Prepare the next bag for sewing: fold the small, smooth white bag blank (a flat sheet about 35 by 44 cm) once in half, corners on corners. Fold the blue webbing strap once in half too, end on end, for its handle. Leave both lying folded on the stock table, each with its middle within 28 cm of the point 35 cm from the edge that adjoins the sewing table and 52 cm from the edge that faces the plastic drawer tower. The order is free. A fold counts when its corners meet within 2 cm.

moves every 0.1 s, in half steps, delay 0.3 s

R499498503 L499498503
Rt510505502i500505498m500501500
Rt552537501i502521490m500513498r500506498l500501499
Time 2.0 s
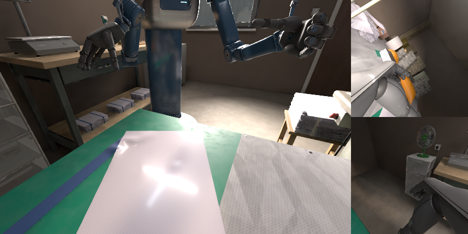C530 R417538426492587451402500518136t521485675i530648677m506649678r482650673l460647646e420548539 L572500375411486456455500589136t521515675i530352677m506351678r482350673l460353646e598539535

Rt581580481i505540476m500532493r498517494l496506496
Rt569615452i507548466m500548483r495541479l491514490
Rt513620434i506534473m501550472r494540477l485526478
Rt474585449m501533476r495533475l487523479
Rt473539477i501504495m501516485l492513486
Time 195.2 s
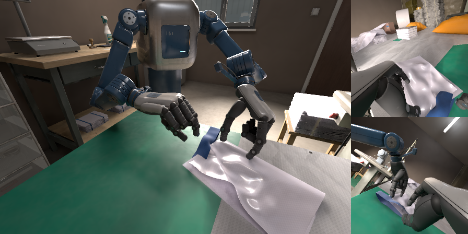C530 R510577356555579473570439464015t521541677i521592678m509562606r486557594l469555585e394591462 L547585351465591477446500584052t521484677i521383678m509438606r486443594l470445585e611563482

L501512502
L501522502
L501524502
L501520504
R500498500 L501522504500498500500
L501524502
Rm499500500
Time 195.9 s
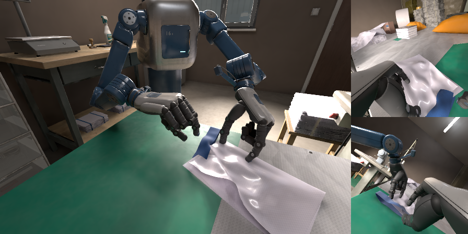C530 R510577356555579473570439464015t521541677i523591678m508562606r486557594l469555585e394591462 L547588350465591477446500584052t522484677i521383678m509438606r486443594l470445585e611564483

L499526503
hold
R501498502i500501500 Lt498499500
hold
Ri500501500m499500499 Lt497499500
hold
Ri501501500m499500500
R507504497m498499500 Lt496499501i498500500
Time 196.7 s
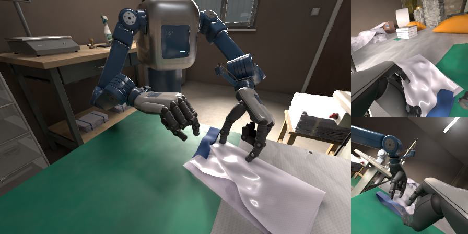C530 R510577356555579473570438464015t521541677i523591678m507562606r486557594l469555585e394591461 L548588350464591477446500584053t522485676i522383678m509438606r486443594l470445585e611564483

R519512493i501501500
R531520490i501501500
R534520489i501501500 Lt496499500
R532516488m499500500
R527508487
R520504492i501501501m499500500
Rm499500500
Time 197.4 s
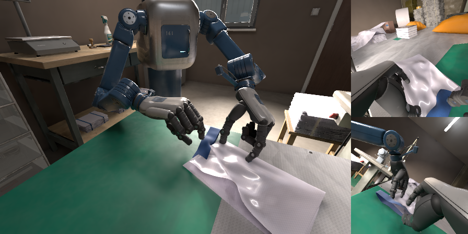C530 R515581354555579473570439464015t521541677i526591678m505562606r486557594l469555585e398592460 L548588350464590477446500584052t522484677i521383678m509438606r486443594l470445585e611564483

Ri501500500m498500500
R500498500
Lt496499499
R506498498i500501500 Li499500500
R516498496m499500499
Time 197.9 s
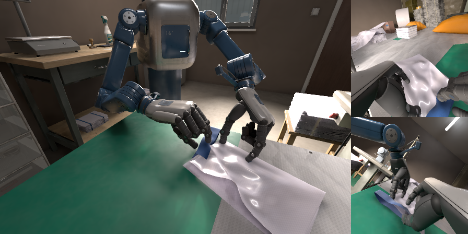C530 R519582352555579473570439464015t521541677i528591678m504562606r486557594l469555585e402592459 L547588350464590477446500584052t522484677i521383678m509438606r486443594l470445585e611564483

R519498495i501501500m498500499
R519500493 Lt495498500
Rt500505500i499501500m499500500
Rt500506500i499501500
R499500503t500506500i498500500m501500500
R497500503t500506500i497500500m502500500 Lt495498501
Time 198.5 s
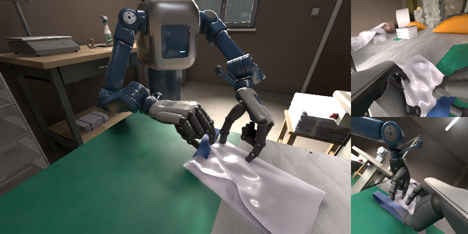C530 R522582351555579473570439464015t521541677i530591678m502562605r486557594l469555585e405592457 L547588350464590477446500584053t522485676i521383678m509438606r486443594l470445585e611564483

R497502503t500505500i496500500m502500500
R496500501t500505500i496499500m502500500
R496502501t500505500m502500501 Lt495498500
R496500501t500505500i498497500m502501501
R497502503t500505500i498496500
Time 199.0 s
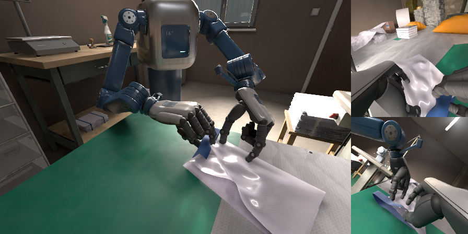C530 R522582351555579473570438464006t522550677i527593678m504561605r486557594l469555585e405592457 L547588350464590477446500584052t522484677i521383678m509438606r486443594l470445585e611564483

R497500503t499505500i498496500m501501500
Rt500505500i499495500m501500500
R498500501t500505500i500494500
Rt500505500i500494500
Rt500504499i500494499m501500500
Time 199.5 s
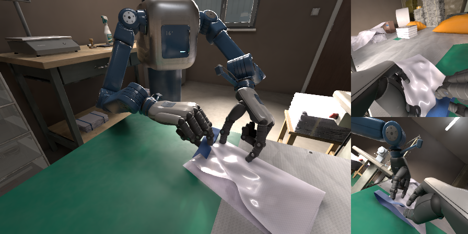C530 R521583351555579473570438464000t522557677i523590679m507562605r486557594l469555585e404592458 L547588350464590477446500584052t522484677i521383678m509438606r486443594l470445585e611564483

Ri500494499
Ri500493499
Ri500494500
Rt500506498i500495498r500500499l501500499
Rt501515495i502487495m500500496r500500496l501501497
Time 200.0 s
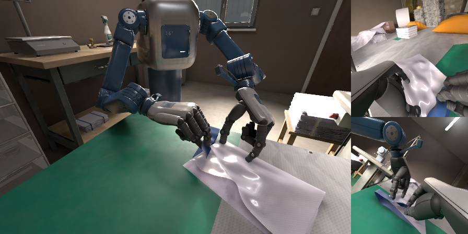C530 R521583351555579473570438464000t521562677i523583679m509562606r486557594l469555585e403592458 L547588350464590477446500584052t522484677i521383678m509438606r486443594l470445585e611564483

Rt502523492i503480492m500499495l501501496 Lt494499499
Rt502523492i504477492m500500495r500500496l501501496
R501500502m500500495r500500496l501501496
Rm500500496r500500496
R502502499m500500496r500501496l501501497
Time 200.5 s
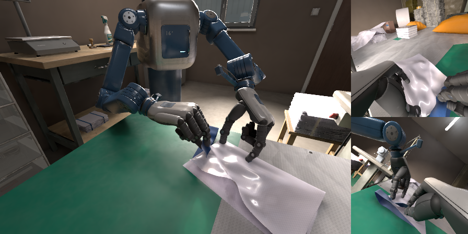C530 R521583351555579473570439464000t521562677i522582679m509562602r486557591l470556582e403592458 L547588350464590477446500584052t521484677i521383678m509438606r486443594l470445585e611564483

R502500499m500500496r500501496l500501497
Rm500500496r500501496l500501497e509504501 Lt495498500
Rm500500496r500501496l500501497
Rm500500496l500501497 Li500501501
Rm500501496r499501497
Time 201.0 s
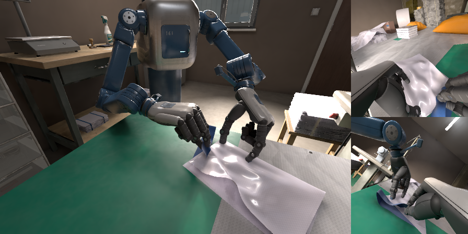C530 R521583351555579473570438464000t521563677i523582679m509562596r486557586l470557577e403592458 L547588350464590477446500584053t521485676i521383678m509438606r486443594l470445585e611564483

Rr499502498l500501498
Rm500501498
R497500499m500501499r500502499 Lt494497501i499500500
R494502496
R493502494
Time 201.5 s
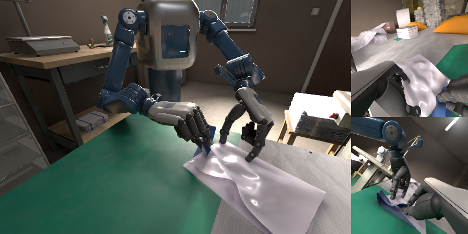C530 R521583351555579473570438464000t521563677i523582679m509563590r486559580l469559572e404592458 L547588350464590476445500584052t521485676i522383679m509438606r486443594l470445585e611564483

R493502494 Li499500499
R493500494 Lt498497499i500502499m500500499r500500499
R493500494 Lt500493499i501507499m500500496r500500496l501499497
R493500494 Lt500488499i500512500m500501495l501499496
R493502494 Lt500490500i500509500m500500495r500500496
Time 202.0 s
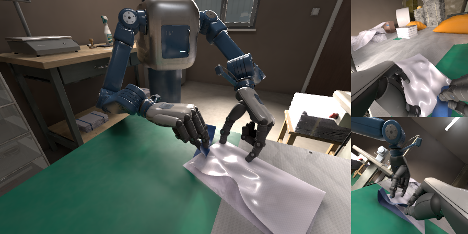C530 R520584350555579473570439464000t521563677i523582679m509564589r486561579l469560572e404592458 L547588350464590477446499584052t521484677i521383678m509438606r486443594l470445585e611564483

R493502494 Lt499493500m500500495r500500496l501499496
R493502494 Lt498495500m500500495r500500496
R493502494 Lt497496500i499503500m500500496r500499496l500499497
R493502494 L499524503t497497500i499502500m500499498
R494502496 Lm500499501r500499500l500500501
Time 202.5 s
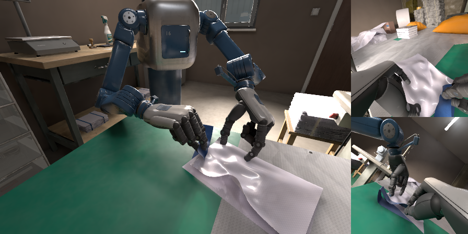C530 R518584348555579473570438464000t521563677i523582679m509564589r486561579l469560572e403591458 L548588350464590477446500584046t524480677i522388678m509438598r486443588l470444579e611564483

R494500496 Lt497498500m500500503r500500502
R495500498 Li499501500m500500504r500500503l501501503
Lm500500504r499500503l501501503
R500500500 Lm500500503r499500503
Lt497499500m500500503l500500502
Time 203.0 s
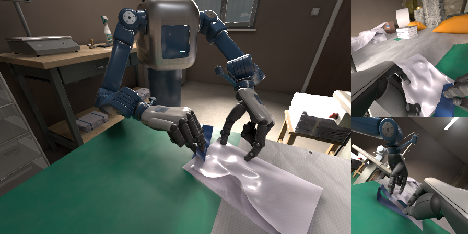C530 R516585347555579473570438464000t521563677i523582679m509564589r486561579l469560572e402591457 L548588350464590477446500584046t524480677i522388678m509438597r486442587l470443578e611564483

R500498500500502500500 Lr500500502
R499498503500504500500
R495498504500508500500 Lm500500501l501500501
R494496507500510500500
R493496505498510501500 Li499500500
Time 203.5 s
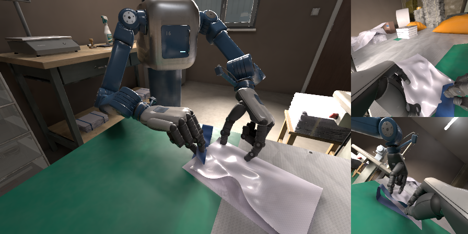C530 R516585347555579473570438464000t521563677i523582679m509564589r486561579l469560572e402591457 L548588350464590477446500584046t524480677i522388678m509438602r486442591l469444582e611564483

R493496505498510501500 Lr500500501
R493498505500510500500
R493498505500510500500 L500526504m500500501
R502498499500500500500
hold
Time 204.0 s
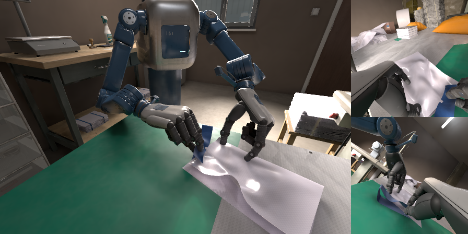C530 R515585348553579468567438458000t521563677i523582679m509564589r486561579l469560572e402593461 L548588350464590476446501584046t525481677i522388678m509438603r486442592l470444583e611565483

R499500496
hold
hold
hold
hold
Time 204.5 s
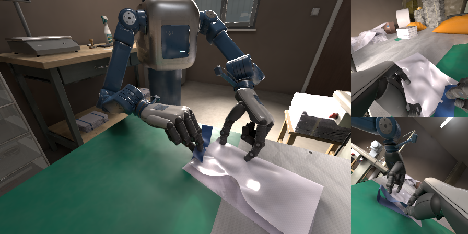C530 R515585348553579468566438458000t521563677i523582679m509564589r486561579l469560572e402594462 L547588350464590476446501584046t525480677i522388678m509438604r486442592l470444583e611565483

hold
R502496499501502502500
R504496499i504478492
R504494500t501512495i502485494m500500503r500499502l501499502
R503494501t500493498i500499497m500497509r500497509l502497508
R502492499t500482499i499508499m500498514r500498508l501498508
R502494499t500479500i499510500m500499507r500499505l501498509
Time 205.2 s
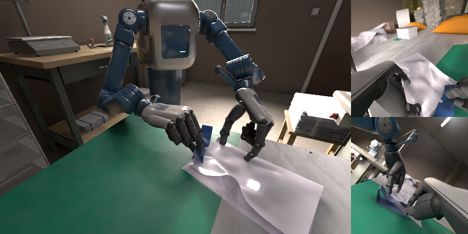C530 R515585348552579468566439457000t521563677i523582679m509564589r486561579l469560572e403594461 L547588350464590476446501584046t525480677i522388678m509438604r486442592l470444583e611565483

R502494499m499500503r500500503l500499506
R503494501t500494500i499503500m499500503r500500503
R501496502t500496501r500500503
R499498503m500500503r500500503
R496498501t500499500m500500502r500500503
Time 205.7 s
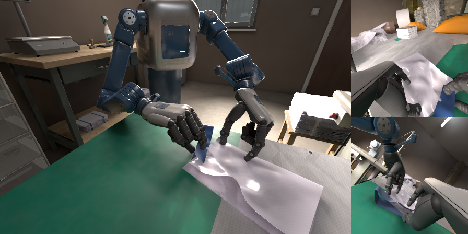C530 R515583347552579467566439457011t522544676i522591678m509562601r486558589l470556583e403593461 L547588350464590476446501584046t525480677i522388678m509438604r486442592l470444583e611565483

R493500505r500499502
R488500507
R483498511t500500501
R475498514
R469498519i501500500m499500500
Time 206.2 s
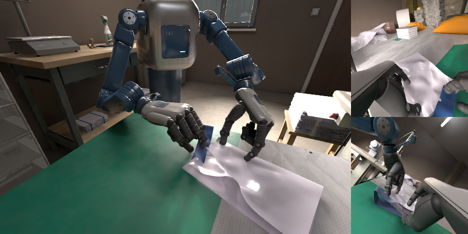C530 R515583348552579467567439457014t522541676i522591678m509561605r486558593l470556585e402593461 L547588350464590476446501584046t525480677i522388678m509438604r486442592l470444583e611565483

R461494522500500500500
R458486523t500500499
R459478522500500500500
R465476520
R479482513
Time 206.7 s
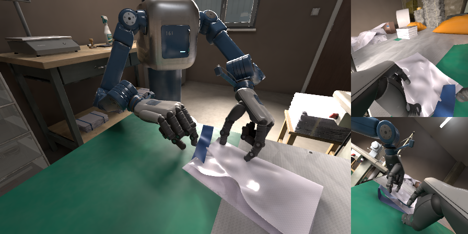C530 R507582351552579467566439457014t522542677i523591678m508561605r486557594l470556585e395593465 L547588350464590476446501584046t525480677i522388678m509438604r486442592l470444583e611565483

hold
hold
hold
Rm499500500 L501506502
L501510502504500499500
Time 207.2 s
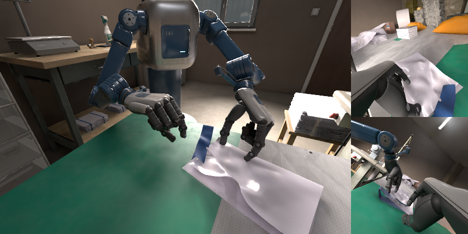C530 R500578355552579467566438457013t522542676i523591678m508561605r486557594l470556585e389592468 L547588350464590476446501584046t525480677i522388678m509438604r486442592l470444583e611565483

R501498502 L501502502
Ri501500500m499500500 L502490506
L502472506
L502454506i500501500
Ri501500500 L502448506t500499500
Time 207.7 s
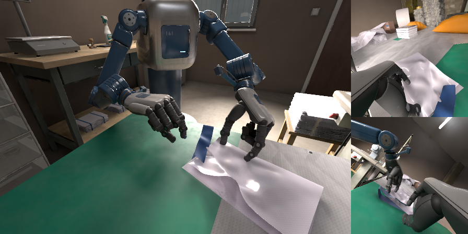C530 R500578355552579467566439457013t522542676i523591678m507561605r486557594l470556585e389592468 L547588350465591477446500584046t523480677i522388678m509438604r486442592l470444583e610564483

Ri500500501m499500500 L502456506t500503500i500497500m500500502r500501502l500501502
Ri500500501 L501474504t500505500i500495500
Ri499500500
Ri500499499
L501498502
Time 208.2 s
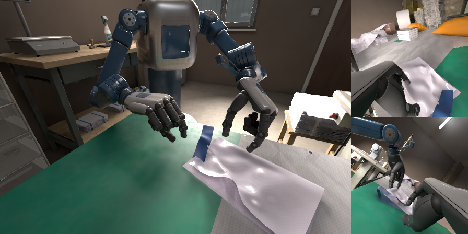C530 R500578355552579467566439457013t522542676i525591678m506561605r486557594l470556585e388592468 L548579351465591477445500584045t521480677i521388678m509438604r486443593l470444583e611561481

Rm499500500
hold
Ri501501500m499500500
Rm499500500
Rm498500500 L500496500500502500500t500496500i500502500
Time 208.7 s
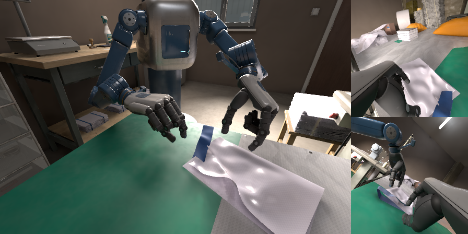C530 R500578355552579467566439457013t522542676i525590678m506561605r486557594l470556585e388592468 L548578351465591478446500584052t521484677i521383678m509438606r486443594l470445585e611561480

L494490491500508500500
L487484479500518500500t501492500i501506500m500500498r500499498l501499498e498476479
Ri501501500m499500500 L478480461500528500500t500499500i500502500m499500500r500499500l501500500
Rm498500500 L471478449500534500500t500496500i500505500m500500499r500500499l500500499
L463484439499534503500t500502500i500499500m500500501r500500501l500500501
L459494434499532503500t500502500i500499500
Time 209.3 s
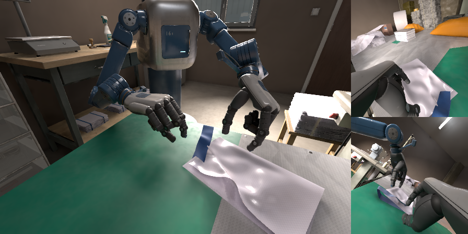C530 R500578355552579467566439457013t522542676i527590678m504562605r486557594l470556585e388592468 L546577349464591480451499587046t521480677i521386678m509438605r486443594l470445584e611559479

Ri501501500 L457508435498526501500
Rm498500500 L460522443496522501500
L472534462496514501500
L486538480
L496534495
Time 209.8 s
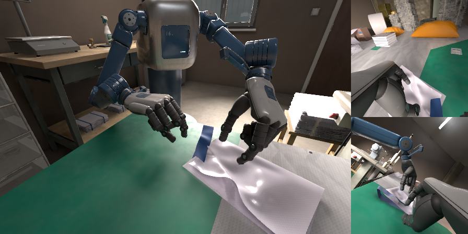C530 R500578355552579467566439457013t522542676i529591678m503562605r486557594l470556585e388592468 L537575334460591493478498597046t521480677i521387678m509438605r486443594l470445585e602549466

L496530501
L497526503
L495524504
Rr499500500 L497522503
L497520503
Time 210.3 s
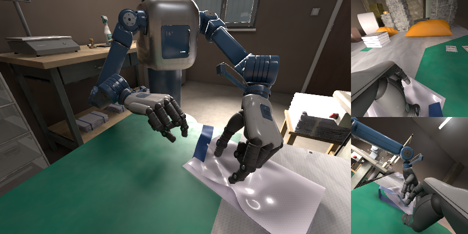C530 R500578355552579467566439457013t522542676i530591678m502561605r486557594l470556585e388592468 L533583328459591495484498599046t521480677i521387678m509438606r486443594l470444585e596550464

L497516503
L498520505
Le495500498
Li500499501
hold
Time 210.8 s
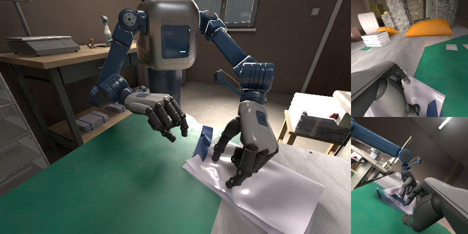C530 R500578355552579467566439457013t522542676i530591678m501561605r485557594l470556585e388592468 L532588328459591494484499599046t522480677i521387678m509438606r486443594l470445585e595552465

Li499499501
Lt498500500
hold
hold
hold
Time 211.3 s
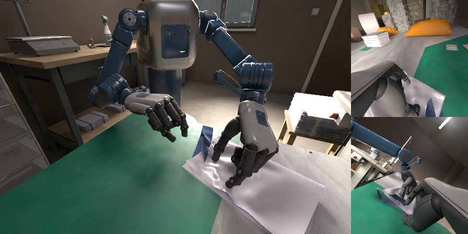C530 R500578355552579467566439457013t522542676i530591678m501561605r485557594l470556585e389592468 L532588328459591493484500599046t522481677i521388678m509438606r486443594l470445585e595552465

Li500498500
Lt498499500i500497500
hold
hold
hold
Li499497500
L497520503502502499500
Lt497499500
hold
Rr501500500 L500520504i500497500
hold
hold
hold
hold
Rr499500500
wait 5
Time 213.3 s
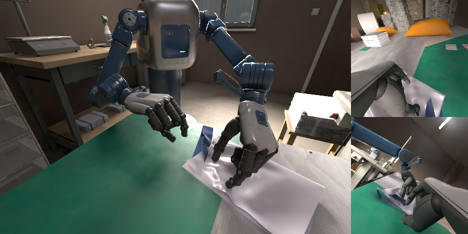C530 R500578355552579467566439457013t522542676i530591678m501561605r485557594l469556585e389592468 L531588329459591494484500599046t522480677i521387678m509438606r486443594l470445585e595551465

hold
Li500498501
Lt496500500
hold
hold
hold
Rr501500500
hold
hold
Li500498500
hold
hold
Rr499500500
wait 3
Li499497500
hold
hold
Lt496500500
Li500498500
hold
hold
Rr501500500
Rt500499500i499506500
R503494490t500503500i499503500
R506488478
R512484461i499502500
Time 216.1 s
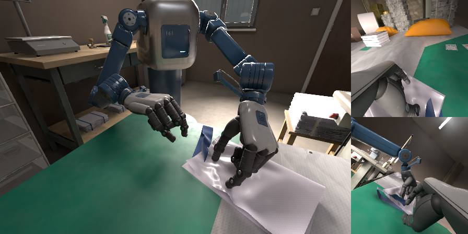C530 R500578355552579467566439457013t522542676i530591678m501561605r485557594l469556585e389592468 L531588329459591494484500599046t521480677i521387678m509438606r486443594l470445585e595551465

R517482450t499503500i499501500
R520482443i499501500
R522486442t500503500i499501500r499500500
R526498445 Li500498501
R528512450t500502500i499501500
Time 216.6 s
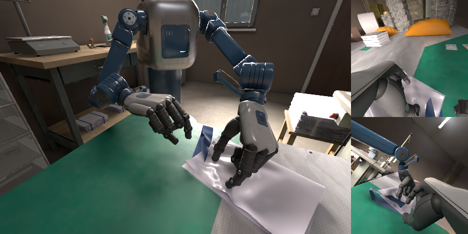C530 R502576350552579467566439457013t522545676i530596678m501561605r486557594l470556585e392590461 L531588329459591494484500599046t521480677i521387678m509438606r486443594l470445585e595551465

R523524465t500502501i499501500
R514532482i499505500
R506530493t500503500i499505500
R502528499t500505500i499505500 Lt497500499
R501520502i500505500
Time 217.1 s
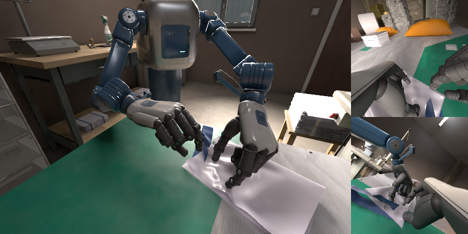C530 R508577335552579468567439457010t521549676i530598678m501561605r485557594l469556585e400586451 L531588328459591493484500599046t521480677i522387678m509438606r486443594l470445585e595551465

R501514502t500504500i498505500m501500500e511510506 Li499498500
R501510502t500504500i497504500m503500500r501500500 Lt497500500
R500508500t500504500i496503500m503500500
R500506500t500504500i497503500m503501500 Lt498500501
Rt500504500i497502500m502501501
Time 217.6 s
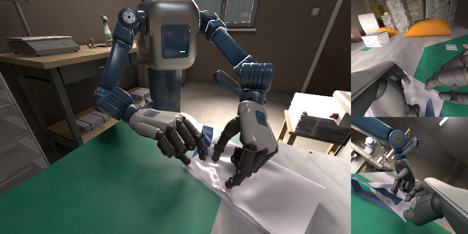C530 R509583334552579467566439457009t522554677i529607678m501561605r485557594l469556585e402588453 L531588329459591493484500599047t521481676i522387678m509438606r486443594l470444585e595552465

Rt500504500i498502500m502500501
Rt500504500i498501500m502500500
hold
Rt500503498i499495499m501500498r500500499l501500499
Rt500505497i500492499m501500495r500500496l501500496
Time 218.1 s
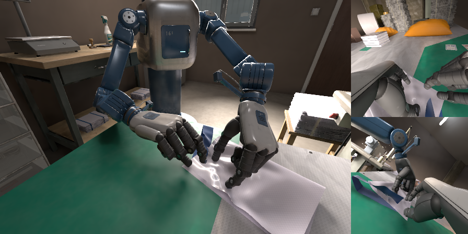C530 R509585334552579467566439457006t522560677i524612678m506562606r486557594l470556585e402589454 L531588329459591494484500599046t521480677i521387678m509438606r486443594l470445585e595551465

Rt499500500i499499500m501500501r500500501l500499500 Lt499501500
Ri499499501r500500501
Ri499497501m501500503l500500502
Li499499499
Ri499494500
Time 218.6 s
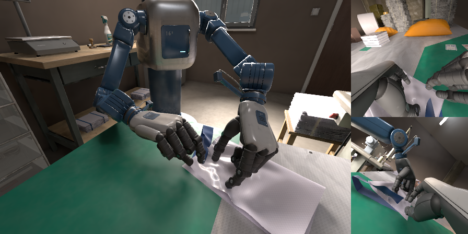C530 R509585334552579467566439457000t522566675i523607677m508562602r486557592l470556582e402589454 L531588329459591494484500599046t522480677i521387678m509438606r486443594l470445585e595551465

Ri499494500
Ri499494500 Li499499500
Ri500493500 Lt499501501i499499501
Rt500501500i500493499
Ri500493499
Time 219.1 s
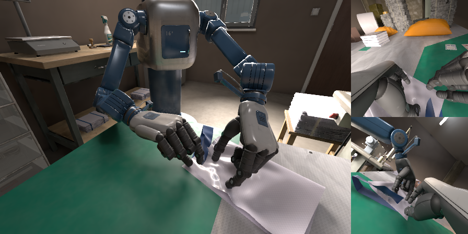C530 R509585334552579467566439457000t521563677i521602678m509562605r486557593l470556584e402589454 L531588328459591494485499599046t522480676i521387677m509438606r486443594l470445585e595551464

Ri500494500
hold
Ri500495500
Ri500494500
Ri500494500
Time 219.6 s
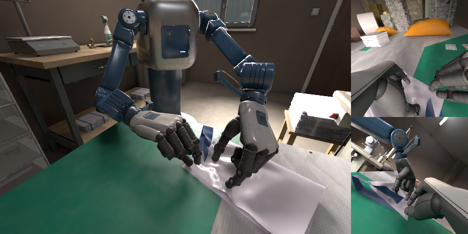C530 R509585334552579467566439457000t521564677i521592678m509562605r486557594l470556584e402589454 L531588329459591494485500599046t522480677i521387678m509438606r486443594l470445585e595551465

R501500502i501494500 Lt499502499
R501502502i501494500
R501504502i501494500
Ri500493500
Ri501492499
